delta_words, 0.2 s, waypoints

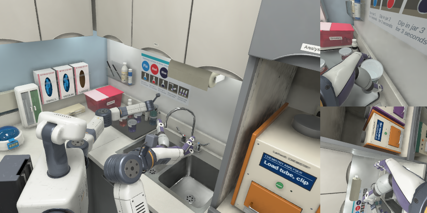R 78 392 594, 19 -16 97, 90 43 -10, 96, tips 15 -12 123, 21 106 124, 4 106 125, -13 107 122, -28 104 102. L 27 846 1572, 54 69 48, 64 4 -77, 80, tips 15 0 125, 21 -94 126, 4 -95 126, -13 -95 122, -27 -94 107. Base. Camera 1893, 4 46 89, 100 -8 0

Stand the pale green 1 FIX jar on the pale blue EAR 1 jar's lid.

R right 0 L left 13 up 17 near 11 tipaway 0 open 1t500501500i500500500m500499500r500499500l499497499 B500500500
